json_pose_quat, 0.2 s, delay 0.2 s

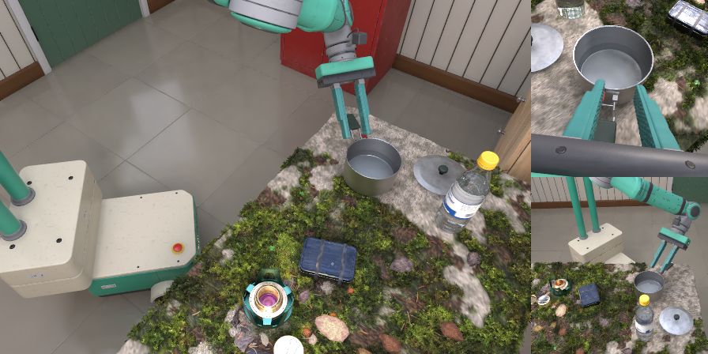R 587 -251 883, 8 -75 -66, -99 -10 0, 40. Camera 267 -901 1558, 10 63 -77, 99 -16 0
{"arm": {"position": [0.587, -0.251, 0.883], "rotation": [0.277, 0.676, -0.611, 0.307], "gripper": 0.040}}

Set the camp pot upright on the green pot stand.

{"arm": {"position": [0.599, -0.232, 0.899], "rotation": [0.277, 0.675, -0.611, 0.308]}}
